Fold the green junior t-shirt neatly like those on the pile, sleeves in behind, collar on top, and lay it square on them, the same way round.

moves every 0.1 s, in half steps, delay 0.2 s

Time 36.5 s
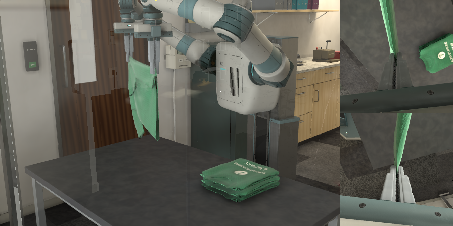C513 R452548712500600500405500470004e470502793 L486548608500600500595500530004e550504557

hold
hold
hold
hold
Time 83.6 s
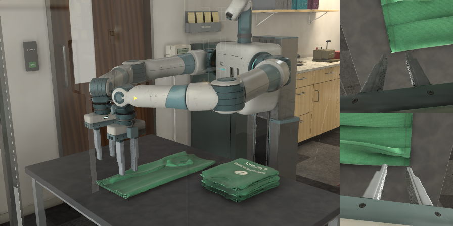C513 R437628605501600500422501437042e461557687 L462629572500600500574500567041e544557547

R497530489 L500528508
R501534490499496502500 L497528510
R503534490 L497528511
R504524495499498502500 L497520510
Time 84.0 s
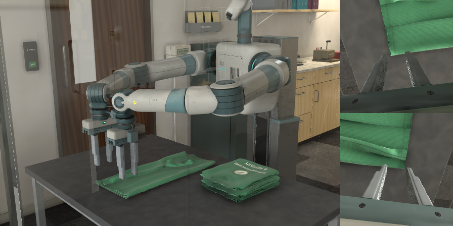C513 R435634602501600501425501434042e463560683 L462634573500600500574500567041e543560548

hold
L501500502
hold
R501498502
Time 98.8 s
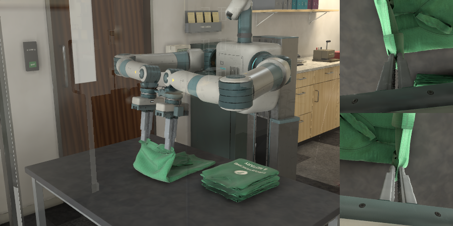C513 R473620636490599491426487434007e447552720 L498620609490599492573513567006e550554544

hold
hold
R502498501
hold
R502498501
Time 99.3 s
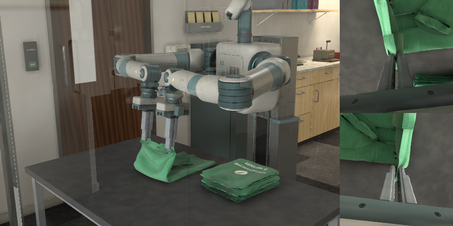C513 R474620636490599492426487434007e447552720 L498620610490599492573513567006e549554544

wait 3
R499498502 L499498502 B499500501
R496498501 L496498501 B498499502
R494498500 L492498500 B497498502
R491498502499502502500 L490496499499502502500 B496497503
R487498500 L486498498 B495497505
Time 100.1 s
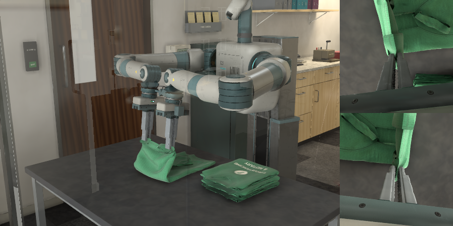C513 R474620636491599492427487433007e447552720 L498621609490599492573513567006e550554544

R485498500 L484498497498504501500 B494497506
R484498497498502499500 L480498496 B492497506
R482498499498504499500 L478498496500504500500 B491496506
R480498498 L475496494 B491495508
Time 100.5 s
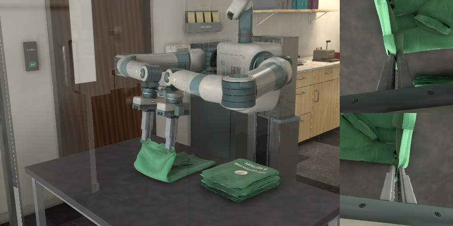C513 R474620636490599491427487433007e449552720 L498621610490599491573514567006e554554546

R475498499499504502500 L473498494500504500500e490492505 B491494509
R474498496499504502500e498498499 L469498493500504500500e490494505 B490494509
R471498498500506500500e499496502 L467498492500506500500 B489494509
R470496497500506500500 L464496494 B488494510
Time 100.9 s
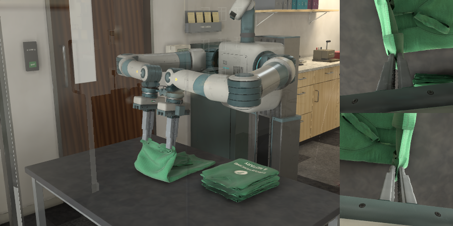C513 R474620636490599491427487433007e450552721 L498621610490599491573513567006e559553550

R470500497500506500500 L465498492499506502500 B487494511
R466500496499506502500 L463498491499506502500 B487493512
R466498496499506502500 L461498490499506502500 B486492512
R464498495500506500500 L459498492498506499500 B486492512
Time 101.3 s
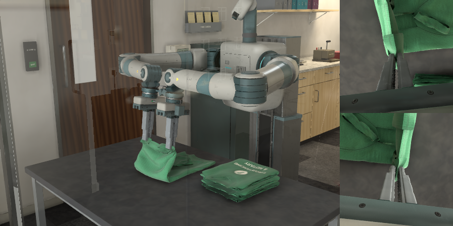C513 R474620636490599491427487433007e453551722 L499620610490599491573513567006e565553555

R461498497500506500500 L457498491498506499500 B486493512
R462496495500506500500 L455498489500506500500 B486492513
R462498493499506502500 L456500487499506502500 B485492513
R462498495498506501500 L455498491499506502500 B485492513
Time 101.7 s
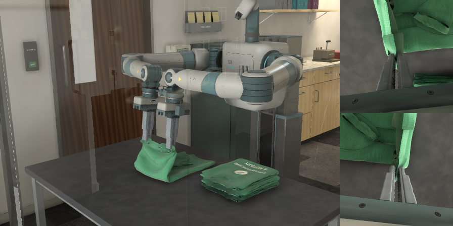C513 R474620636490599491427487433007e456552723 L499620610490599491573513567006e571553562

R462498495498506501500 L455496491499506502500 B485492513
R460498494500508500500 L455496489499506502500 B485492513
R460498494500508500500 L455498489500506500500 B485492513
R462498495500506500500 L457498489500506500500 B485492513
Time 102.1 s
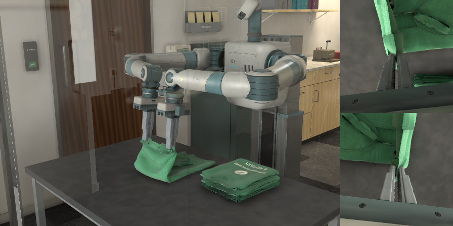C513 R474620636490599491427486433007e459552724 L499620610490599491573513567006e577553569

R464498495499506502500 L457498489500506500500 B485492513
R464496495499506502500 L457498491498508501500 B486492512
R464496495499506502500 L459498490 B486493512
R464498495500506500500 L459498490499506502500 B487493512
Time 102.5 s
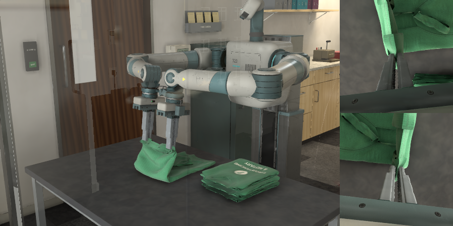C513 R474620636490599491427487433007e463552725 L499620610490599492573513567006e581554577

R466498494500506500500 L461498490499506502500 B487493511
R468498495 L463498491500506500500e470496518 B488493511
R470498497498504501500e499496496 L464498494 B488494510
R472496496498506501500 L467496492500504500500 B489494509
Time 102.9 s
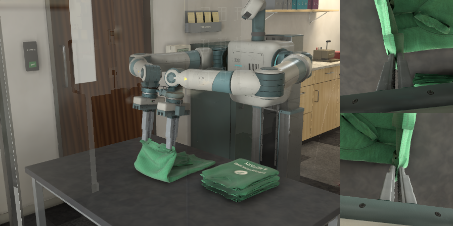C513 R474620636490599491427487433007e466552725 L498620609490599491573513567006e585554585

R472496496 L469496491499504502500 B489495509
R476498497500504500500 L471498491499504502500 B490495509
R480500498500504500500 L475498493499504502500 B492495508
R482498499 L477498493499504502500 B493496506
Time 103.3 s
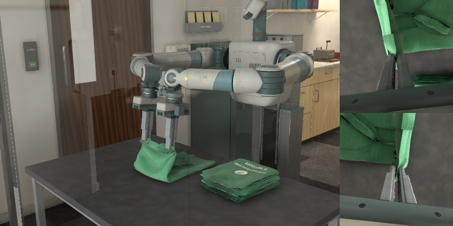C513 R474620636490599490427486433007e468551726 L498620610490599491573513567006e587553591

R482500499500504500500 L478498496 B493497505
R484498499 L482498497498502499500 B494497505
R490496499 L488496498498502499500 B495497505
R492498500 L490498499 B496498504
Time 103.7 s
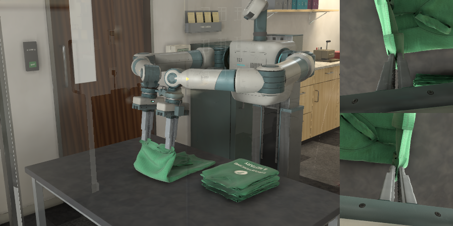C513 R473620636490599491427487433007e469552727 L498620609490599491573513567006e588553595

R492498500500502500500 L492498500500502500500
L496498499 B499499501
hold
L500498500
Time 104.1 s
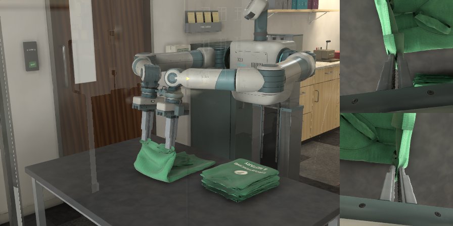C513 R473620636490599491427487433007e470552726 L498620609490599491573513567006e588553597

hold
hold
hold
R510502509498500501500 L510502507498500501500
R520506516497500503500 L518506516497500503500
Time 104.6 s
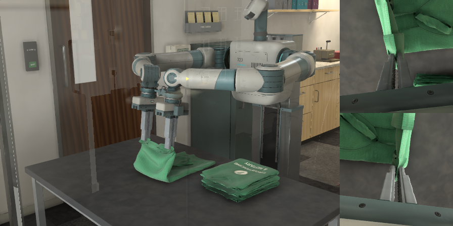C513 R473620636490599491427487433007e470552726 L497620609490599491573513567006e588553597

R527510523496500505500 L525508522496500505500
R529510523496500505500 L526508524496500505500
R527510523496500505500 L527510523496500505500
R527510523494500505500 L527512521494500505500
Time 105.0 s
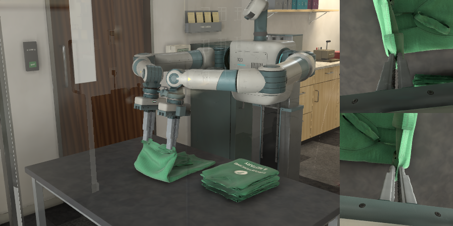C513 R476621638488599489427484434007e469553729 L500621612488599489573516567006e591554595

R527510523494500505500 L527512523
R529512523494500505500 L527512523496500505500
R527512523496500505500 L527512523496500505500
R527512523496500505500 L527512521494502505500
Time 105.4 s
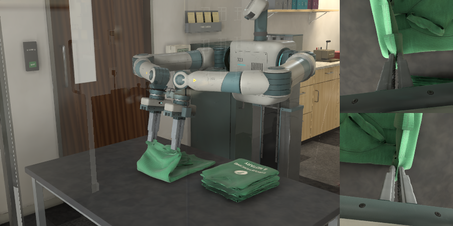C513 R480624642485598486427480434007e467554733 L504624615485598487572520566006e594555594

R527512523496500505500 L525512520494502505500
R527514523496500505500 L525512520
R526514524496500505500 L525512522496500505500
R527514523496500505500 L524512524496500505500
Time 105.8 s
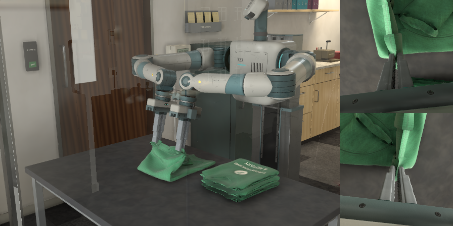C513 R485626645482597484428476435007e466556735 L509626618482597484572524565006e597557592

R525514522494500505500 L526514524496500505500
R525514522494500505500e498508508 L525514522494500505500
R525514522494500505500e498508508 L525514520494500505500
R527514523496500505500e498508508 L525514522494500505500e507504496
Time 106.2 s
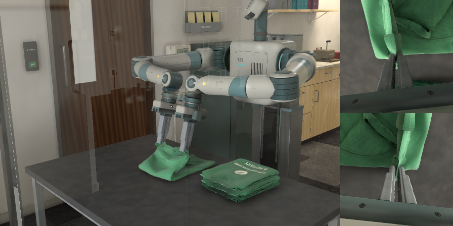C513 R489629649479596481429472436007e465557738 L513629622479596482571528564006e600559591

R526516524496500505500e498512506 L527516523496500505500e509508497
R526518524496500505500 L527518523496500505500
R526518524494500505500 L527518523494500505500
R527518523494500505500 L527520523494500505500
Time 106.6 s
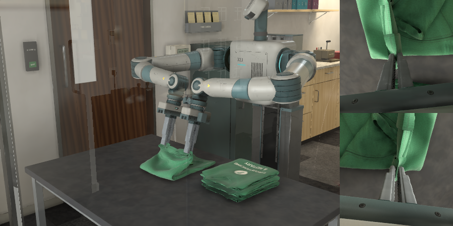C513 R493632653476595479430468436007e465559739 L517631626476595479570532563006e601560590

R527518523494500505500 L527518523494500505500
R527518523496500507500 L525518522496500505500
R527520523496500507500 L525518522496500505500
R527520523496500505500 L525520522494500505500
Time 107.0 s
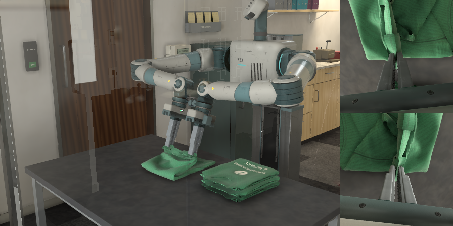C513 R497635656474593476431464437007e465562740 L521635629473593476569536562006e602563590

R523518521494500505500 L525518520494500507500
R521516519494500505500 L523516521494500507500
R521516519494500505500 L521516519496500507500
R521516519494500505500 L520516518496500505500
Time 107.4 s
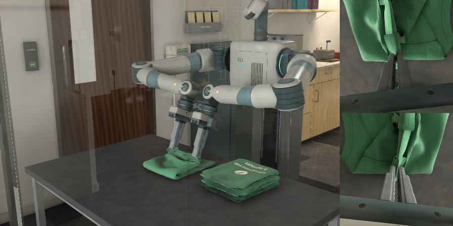C513 R501639660470592473432460439007e465565740 L525639633470592473568540561006e603567590

R520514518496500505500 L520514516497500503500
R518512516496500505500 L518512516497500503500
R516512515 L516512515497500503500
R515512513497500503500 L516512515497500503500
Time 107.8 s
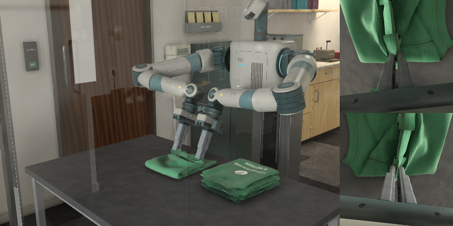C513 R505641663468590470433456440007e466569740 L528641636467590471567544560006e604570591

R515510513497500503500 L515512513497500503500
R513510512 L513510512497500503500
R510506509
R505502506499500502500 L505502506
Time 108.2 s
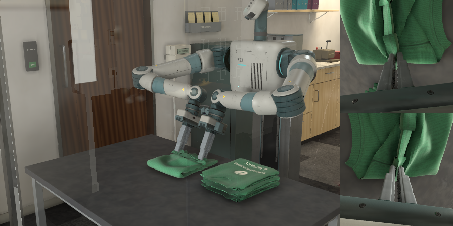C513 R507644665466589469434454441007e466571739 L531644638466589470566546560006e604573591

R503500503
hold
hold
hold
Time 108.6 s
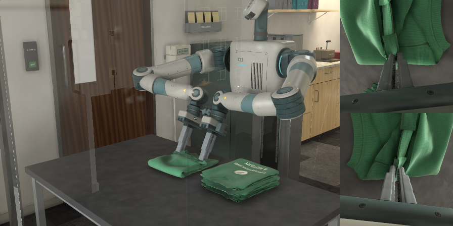C513 R508644666465588468435453441007e466572739 L531644639465588469566547559006e604573591

hold
L502498501
hold
L502498499
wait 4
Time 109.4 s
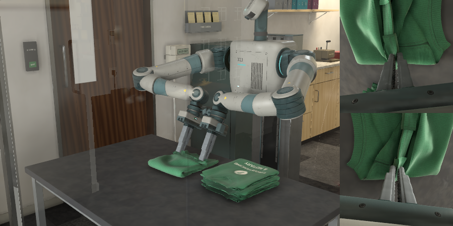C513 R508645666465588469435453441007e466572739 L531644638465588469566547559006e604573591

R503494505 L503496503
R504490507 L505492506498500499500
R508488509 L504490507
R507490511 L504490507
R508492509 L503490505
R508492509 L503492505
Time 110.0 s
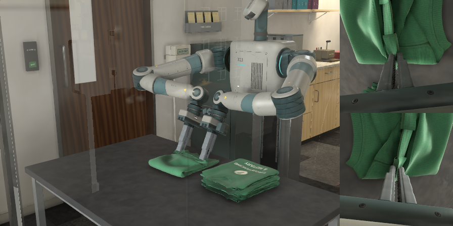C513 R509643667465588468435453441007e466571739 L532643639465588469566547559006e603573592

R508494509 L505494506
R508494509e501494496 L505496506
R506498508e501496498 L505496506
R506498508e501496498 L505498506
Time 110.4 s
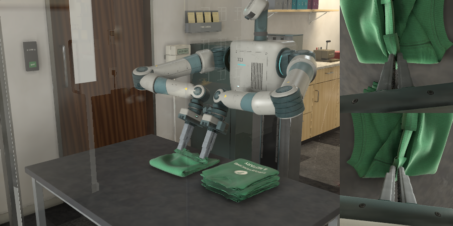C513 R510642668465588468435453441007e466571739 L532643640465588468566547559006e603573592

R506500508 L505500506
R506502508 L507504506
R507504506
R507506506 L505506504
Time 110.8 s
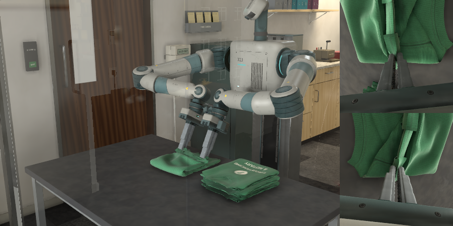C513 R511642669465588468435453441007e466571739 L533643640465588468566547559006e603573592

R507508506 L505508504
R507508506 L505510504
R505506506 L505506504
L503502503
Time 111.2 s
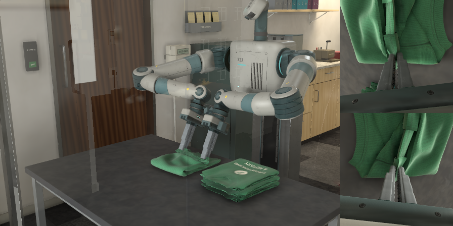C513 R511644670465588468435453441007e467572739 L533644641465588468566547559006e603574592

hold
hold
L502498501500498500500
hold
R498494499 L498494499
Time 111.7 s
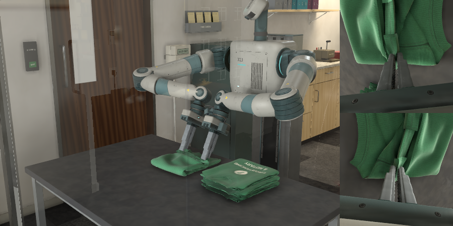C513 R512644670465588468435453441007e467572739 L534645641465588468566547559006e603575592

R495486494502500499500 L495486496501500498500e497482497
R490478491503502497500 L490478493503500497500
R487474488504502495500 L488474490504500495500
R485472487504500495500 L487472488504500495500
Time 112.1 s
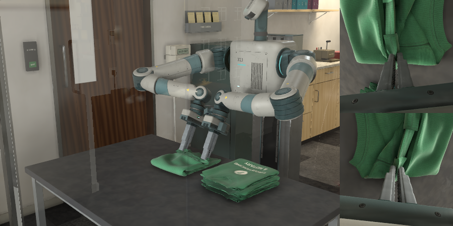C513 R511643669465589469434454440007e466571739 L533643641466589469566546559006e602572592

R485470487504500495500 L487470488504500495500
R485468487503500497500 L485468487504500495500
R485466487503500497500 L486466485503500497500
R483464487503500497500 L486464485505498497500
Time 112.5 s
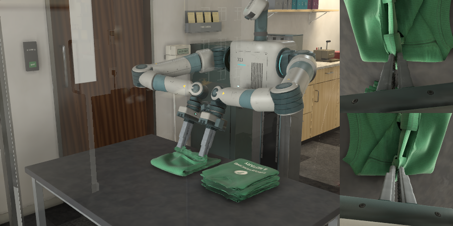C513 R509639667468590471433457440007e465567740 L531639639469590471567543560006e602568591

R484462485506500495500 L486462485506500495500
R482460484506500493500 L483458487506500493500
R480456482506500493500 L482456484506500493500
R480454482507500492500 L482454484506500493500
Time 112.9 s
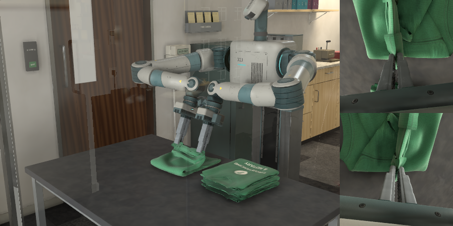C513 R505633665470592474432461439007e464561740 L528633636471592473568539562006e602563590

R480452482506500493500 L482452484506500493500
R480450482506500493500 L482450484506500493500
R480450484506500493500 L480450484506500493500
R480448484506500493500 L480450484506500493500
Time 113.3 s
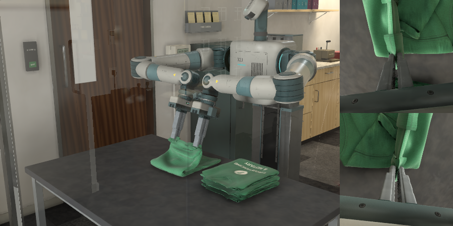C513 R502625661475594477430466437007e464556740 L524625633475594477570534563006e602557590

R480450484506500493500 L482450484506500493500
R482452484506500493500e502466494 L484452485506500493500e494482500
R484456485506500493500e501476496 L485456487507500492500e490468505
R486458485506500493500e505470491 L485458487506500493500
